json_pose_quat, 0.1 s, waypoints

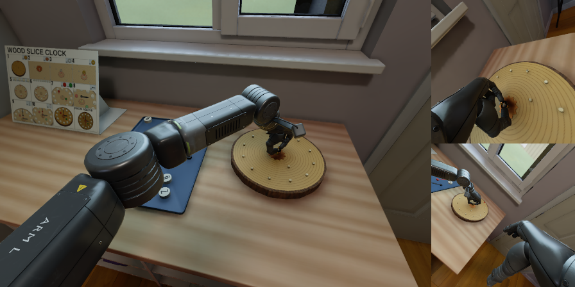R 300 -380 361, 1 0 -100, 100 0 1, 96, tips 15 -12 123, 21 106 124, 4 106 125, -13 107 122, -28 104 102. L 643 -163 44, 0 1 -100, -64 77 0, 6, tips 18 -32 107, 18 -60 108, 7 -45 63, -10 -43 56, -22 -42 51. Base. Head 3 29. Camera 186 1 464, 75 5 -65, 5 -100 -1
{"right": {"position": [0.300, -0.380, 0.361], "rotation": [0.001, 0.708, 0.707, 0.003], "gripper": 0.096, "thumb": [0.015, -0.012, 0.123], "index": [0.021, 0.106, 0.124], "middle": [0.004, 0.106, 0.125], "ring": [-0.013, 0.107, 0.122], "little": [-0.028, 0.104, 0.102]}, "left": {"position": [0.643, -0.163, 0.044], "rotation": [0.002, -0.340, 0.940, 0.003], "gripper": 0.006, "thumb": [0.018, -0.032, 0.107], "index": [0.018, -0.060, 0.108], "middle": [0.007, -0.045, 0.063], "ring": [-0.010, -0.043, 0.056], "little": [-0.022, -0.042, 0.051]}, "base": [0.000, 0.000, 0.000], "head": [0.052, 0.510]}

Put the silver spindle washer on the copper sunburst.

{"right": {"position": [0.300, -0.379, 0.361], "rotation": [0.000, 0.707, 0.707, -0.001]}, "left": {"rotation": [0.002, -0.342, 0.940, -0.001], "gripper": 0.000, "thumb": [0.018, -0.035, 0.105], "index": [0.019, -0.054, 0.105], "middle": [0.007, -0.045, 0.064], "little": [-0.021, -0.041, 0.051]}, "head": [0.067, 0.499]}
